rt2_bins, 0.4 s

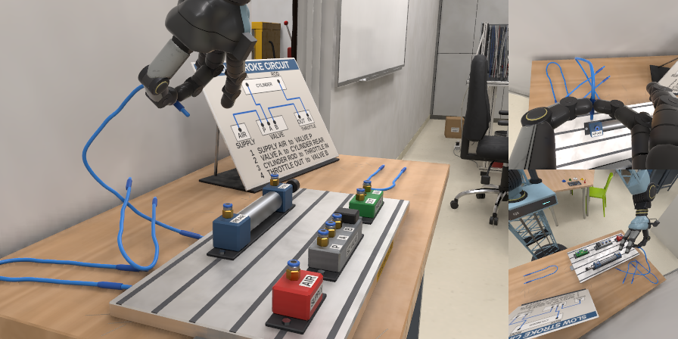R 819 371 241, 52 -35 -78, -43 -89 11, 1, tips 0 -14 158, 30 99 174, 0 10 160, -30 99 174. Base. Camera 604 1073 319, 13 -96 -24, -99 -14 0

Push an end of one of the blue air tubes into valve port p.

0 79 145 163 101 70 107 255 128 128 128 128 127 128 128 126 127 128 126 129 128 128 128
